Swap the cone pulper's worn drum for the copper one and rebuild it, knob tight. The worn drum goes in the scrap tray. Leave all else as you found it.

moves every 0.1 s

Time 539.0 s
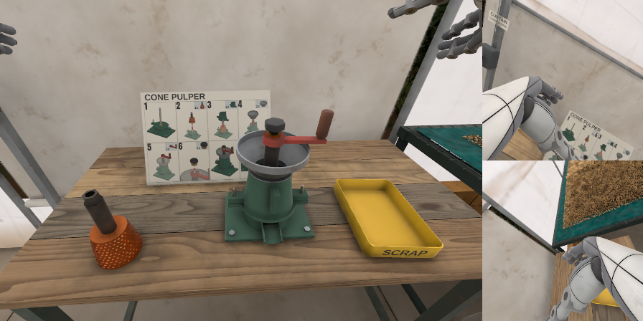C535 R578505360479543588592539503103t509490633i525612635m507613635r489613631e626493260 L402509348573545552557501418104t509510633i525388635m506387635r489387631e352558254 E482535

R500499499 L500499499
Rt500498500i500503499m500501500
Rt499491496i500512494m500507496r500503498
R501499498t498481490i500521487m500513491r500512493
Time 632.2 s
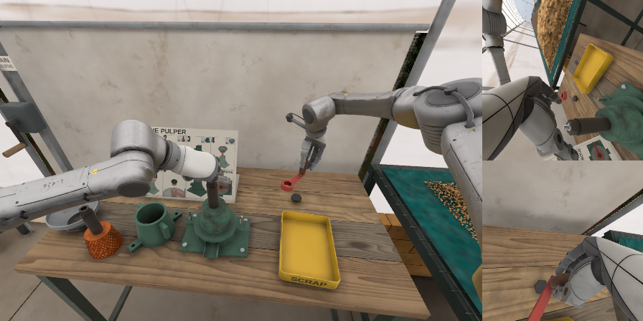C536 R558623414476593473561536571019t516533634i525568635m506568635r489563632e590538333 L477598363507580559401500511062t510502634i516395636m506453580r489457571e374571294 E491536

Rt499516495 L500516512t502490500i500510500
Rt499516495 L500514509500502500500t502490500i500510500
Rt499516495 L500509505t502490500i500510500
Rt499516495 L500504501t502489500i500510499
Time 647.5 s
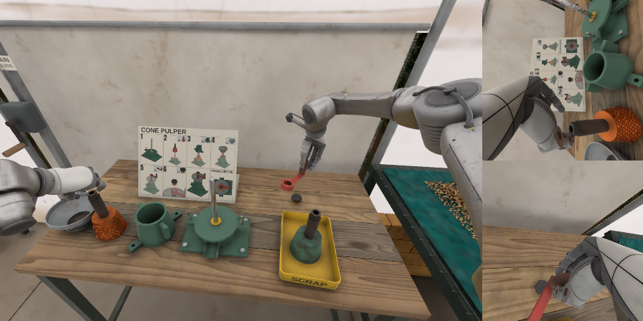C536 R558623414476593473561536571019t516533634i525568635m506568635r489563632e591538333 L384614366462580546422499437025t514478634i517420635m507453580r489456571e346561248 E491536

Rt499516495 L499501499
Rt499516495
Rt499516495
Rt499516495
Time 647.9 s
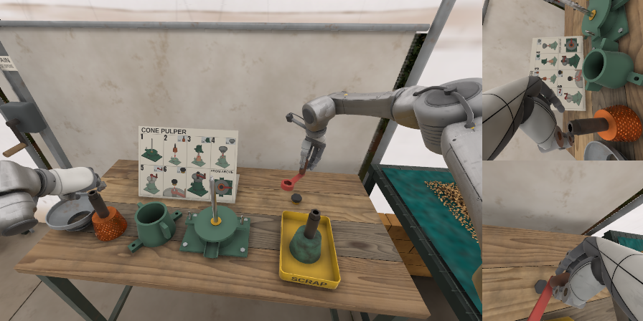C536 R558623414476593473561536571019t516533634i525568635m506568635r489563632e591538333 L384614366462580547422500437025t514478634i517420635m507453580r489456571e346562249 E491536

Rt499516495
Rt499516495 L502499499
Rt499516495 L502499499
Rt499516495 L502499499
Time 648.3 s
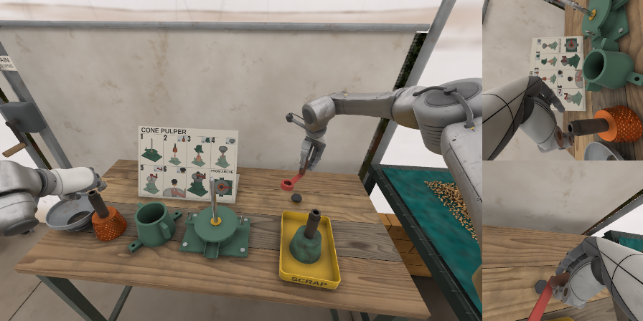C536 R558623414476593473561536571019t516533634i525568635m506568635r489563632e591538333 L384614367462580547422500437025t514478634i517420635m507453580r489456571e347562249 E491536

Rt499516495
Rt499516495
Rt499516495
Rt499515495 L498502502
Rt499515495 L495507507500502500500
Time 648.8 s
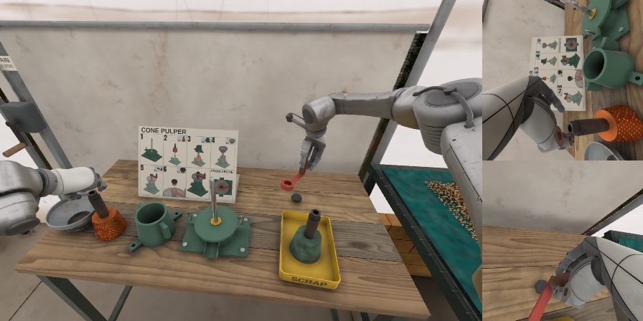C536 R558623414476593473561536571019t516533633i525568635m506568635r489563632e591538333 L384615368462580547422500438025t514478634i517420635m507453580r489456571e347563249 E491536

Rt499516496 L492512511
Rt499515496 L491515512500502500500
Rt499516495 L492514510
Rt499516495 L494512507501501500500
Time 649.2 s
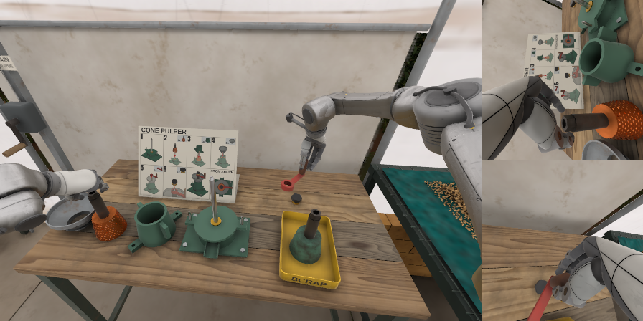C536 R558623414476593473561536571019t516533634i525568635m506568635r489563632e591538333 L380621373464580547420499440025t514478634i517420635m507453580r489456571e348565253 E491536

Rt499516495 L496508504
Rt499516495
Rt499516495
Rt499516495
Rt499516495 Lt501498500i500503500
Rt499516495 Lt501496500i500505500
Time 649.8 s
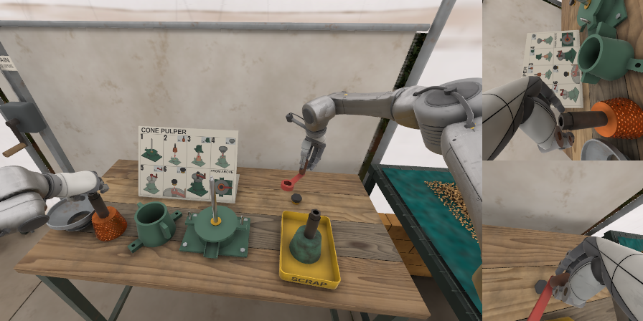C536 R558623414476593473561536571019t516533634i525568635m506568635r489563632e591538333 L380623374464580548420500440025t514478634i517421635m507453580r489456571e348567253 E491536

Rt499516495
Rt499516495 Lt501497500i500505500
Rt499516495 Lt500497501i499505500
Rt499516495 Li499505500
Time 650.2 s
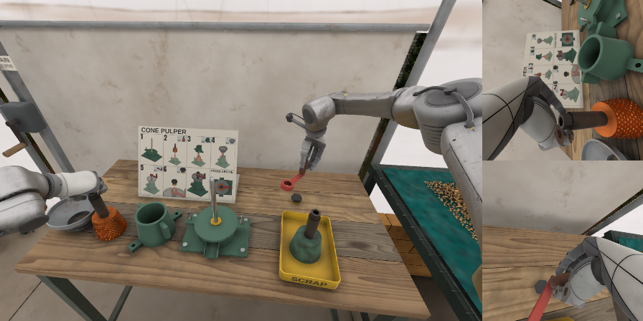C536 R558623414476593473561536571019t516533634i525568635m506568635r489563632e591538333 L380623374464580548420500440017t515474634i516427636m507453580r489456571e348567253 E491536

Rt499516495 Lt501497500i500505500
Rt499516495 Lt501494500i501506500
Rt499516495 Li500501500
Rt499516495 Lt501496500
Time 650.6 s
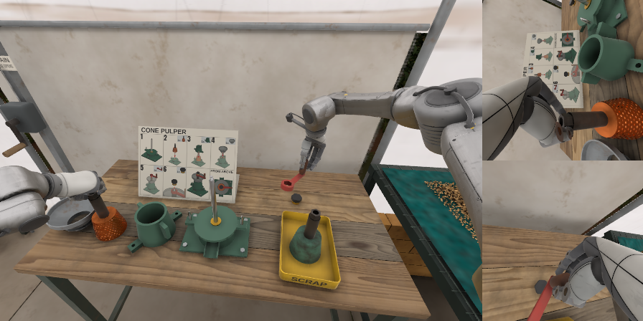C536 R558623414476593473561536571019t516533634i525568635m506568635r489563632e591538333 L380623374464580548420500440012t515469635i516429636m507453580r489456571e348567253 E491536

Rt499516495 Lt500492498i501511497
Rt499516495 Lt502476492i505528490m500500497r500500497
Rt499516495 Lt504463483i508541480
Rt499516495 Lt505459479i508544476m500500496r500500497
Rt499516495 Lt505458479m500500497r500500497
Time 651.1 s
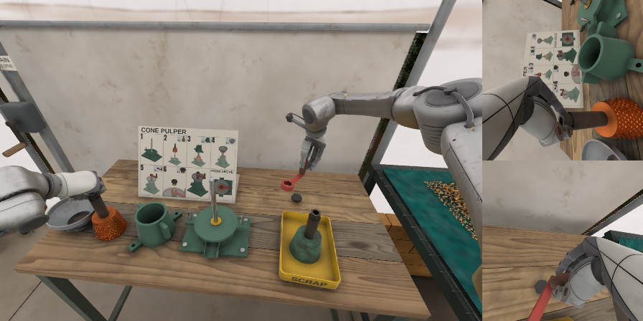C536 R558623414476593473561536571019t516533634i525568635m506568635r489563632e591538333 L379623374464580548420500440008t516466634i517432636m507453576r489456568e348567253 E491536

Rt499516495 Lt505459480i508544476m500500497r500500497
Rt499516495 Lt505460480m500500497r500500497
Rt499516495 Lt505460480m500500497r500499497
Rt499516495 Lt505460480m500500497r500499497
